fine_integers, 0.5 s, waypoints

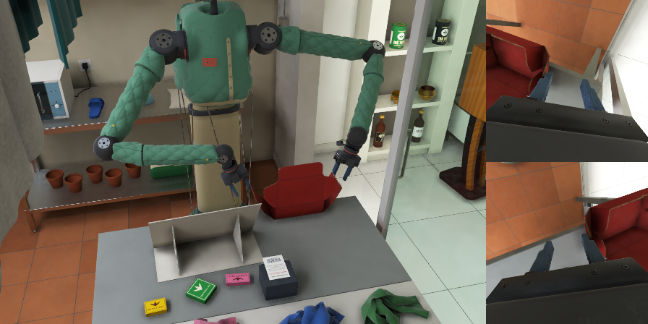R 566 25 874, 10 37 -92, -3 93 37, 54. L 562 481 875, 10 -37 -92, 1 93 -37, 55. Base. Camera 2221 -291 2138, -82 16 -55, 20 98 -2
56590,2494,87428,-92,29846,5699,5448,56207,48143,87535,-140,29833,-5688,5456,0,0,0

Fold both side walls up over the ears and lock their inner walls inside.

60873,-3804,81901,-130,27855,6249,5456,60367,54493,81999,-121,27806,-6151,5464,10,7,8
